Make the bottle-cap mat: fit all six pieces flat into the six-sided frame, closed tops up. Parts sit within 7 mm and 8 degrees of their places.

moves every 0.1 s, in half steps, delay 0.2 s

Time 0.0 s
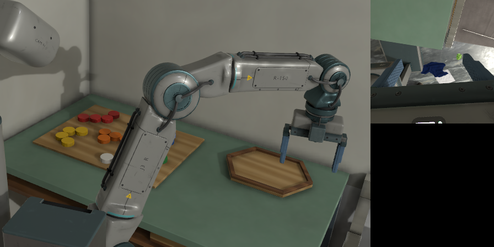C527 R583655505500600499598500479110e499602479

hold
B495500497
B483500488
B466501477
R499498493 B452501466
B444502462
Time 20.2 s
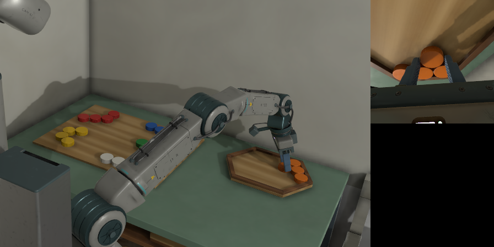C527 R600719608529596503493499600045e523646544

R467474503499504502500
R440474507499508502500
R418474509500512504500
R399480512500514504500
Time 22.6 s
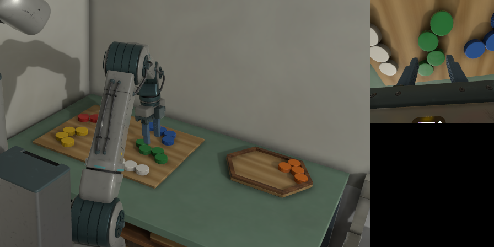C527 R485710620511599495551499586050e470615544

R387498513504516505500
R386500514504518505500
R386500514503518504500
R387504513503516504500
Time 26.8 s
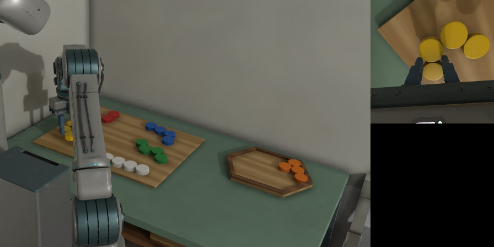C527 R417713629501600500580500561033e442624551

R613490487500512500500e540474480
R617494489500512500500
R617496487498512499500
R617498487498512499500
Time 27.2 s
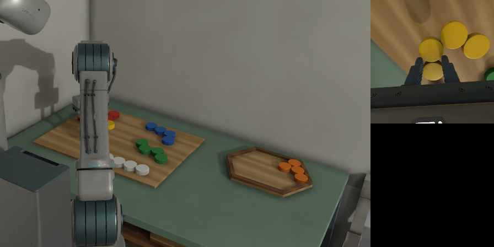C527 R438710627500600500584500555033e450618547

R617498487500512500500
R617498487500512500500
R617498487501512498500
R617498489501512498500
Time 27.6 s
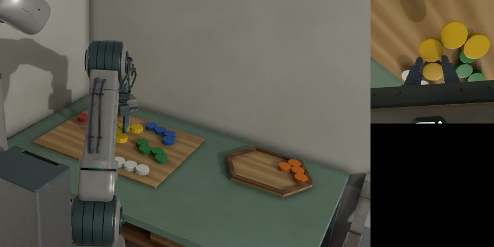C527 R462710624500600500588500547033e459615545

R616498487500512500500
R617498487500512500500
R617498487500512500500
R617498489501512498500
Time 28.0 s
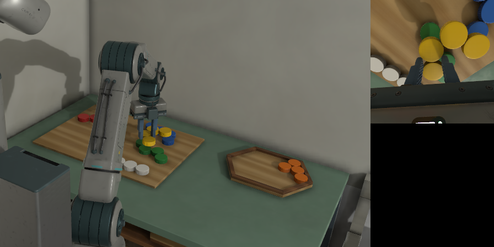C527 R486709622500600500592500540033e468614544

R617498489501512498500
R617500487500512500500
R617498487500512500500
R617498487500512500500
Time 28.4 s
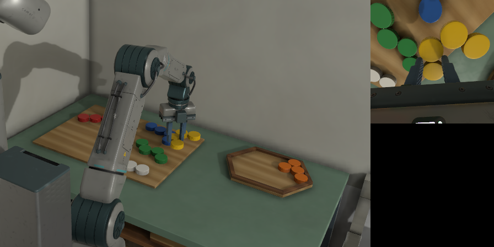C527 R510709620501600500595499532033e478616544

R615498488500512500500e547528514
R617498487500514500500
R617500487501512498500
R618502486501512498500
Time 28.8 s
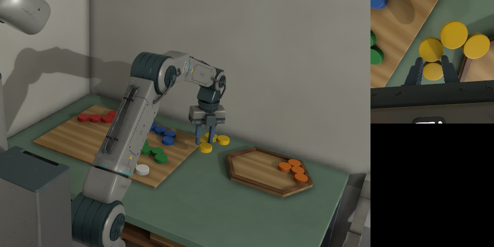C527 R533709617500600499597500523033e488621546

R617506487501512498500
R617508489500512500500
R615512488500512500500
R601514488500510500500
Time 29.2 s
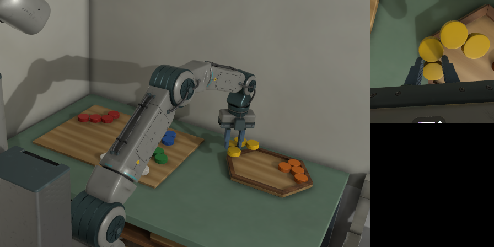C527 R557709615501600499599499515033e500630549

R582514491501508498500
R555514495501506498500
R534514495
R517508498500502500500
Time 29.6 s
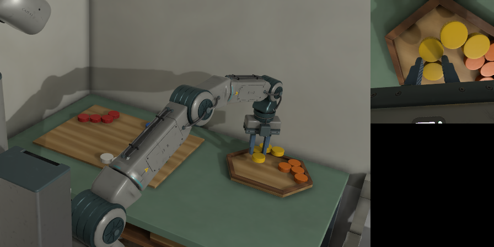C527 R576712613501600499600499508033e514643551

hold
R500500500
hold
hold
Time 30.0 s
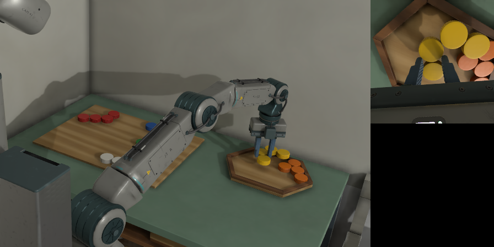C527 R580713612501600499600499507033e517648551

R499504502
R498506504500502500500
R500508504
R501508503500502500500
R500508500
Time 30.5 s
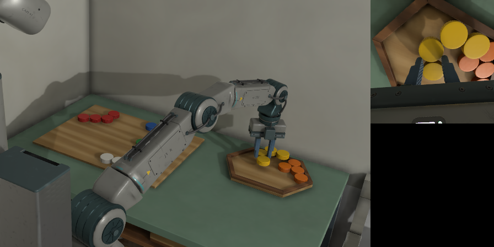C527 R579714613501600499600499506033e517648551

R500508500
R500510500
R500512500
R500512500
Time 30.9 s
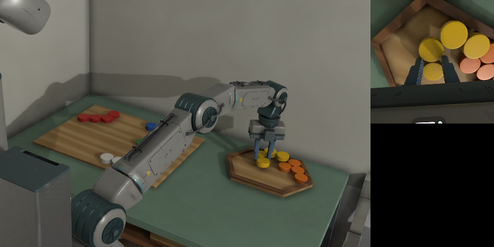C527 R579716613501600499600499506033e517649551

R500510500
R500510500
R500510500
hold
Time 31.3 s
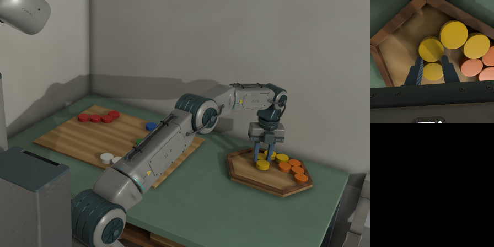C527 R580719613501600499600499506033e517650552

hold
R500500500
hold
R500500500500500500510
R500500500500500500505
hold
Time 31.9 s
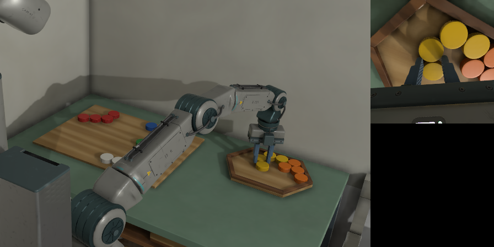C527 R580720613501600499600499506033e517650552

hold
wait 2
R500492500
R496482500500500500519
R485476499500502500500
